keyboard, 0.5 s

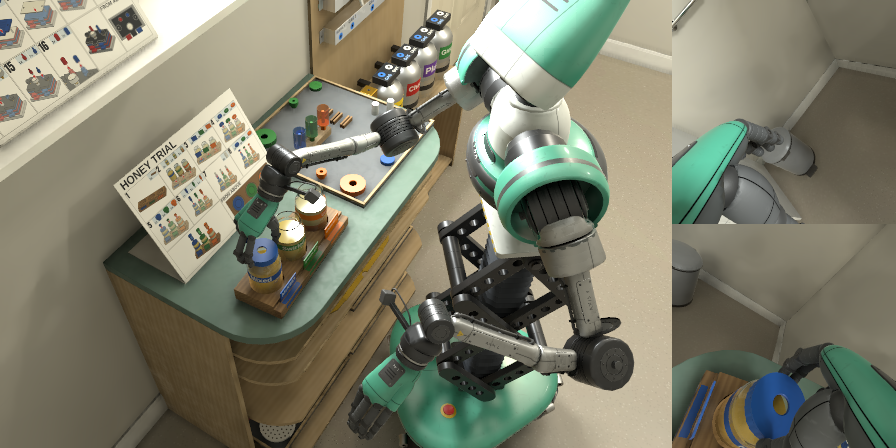R -175 1135 937, 0 100 0, -67 0 -74, 68, tips 16 5 125, 24 88 125, 7 88 126, -10 42 56, -22 41 51. L 71 1114 550, 1 100 -1, 79 0 61, 96, tips 15 12 123, 21 -106 124, 4 -106 125, -12 -107 122, -28 -104 102. Base. Camera 2083, 0 74 67, 100 1 0

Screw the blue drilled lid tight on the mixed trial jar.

R> z14 thumb -1 -7 0 index 0 7 0 middle 0 6 0 ring 0 -1 4 little 0 -1 3
